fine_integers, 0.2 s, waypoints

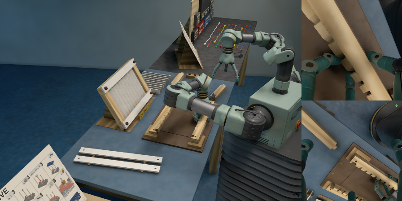R 443 -281 1030, -1 0 -100, -44 90 0, 142, tips 0 -82 147, 71 41 147, -71 41 147. L 422 -14 864, -1 -4 -100, -94 -33 2, 41, tips 0 38 147, 23 -14 145, -16 -13 146. Base. Camera -391 1361 1886, 57 -66 -50, -76 -65 0
44326,-28062,103028,7144,-30532,24,14210,0,-8182,14668,7070,4081,14674,-7070,4080,14674,42154,-1352,86416,25269,-17991,324,4072,0,3796,14661,2268,-1435,14548,-1571,-1281,14563,0,0,0

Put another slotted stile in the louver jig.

44325,-28064,103030,7147,-30529,39,14210,0,-8180,14669,7068,4079,14675,-7068,4079,14675,41809,-1465,86044,25219,-17961,434,2606,0,2956,14474,2146,-1139,14438,-1262,-677,14323,1,-3,-1
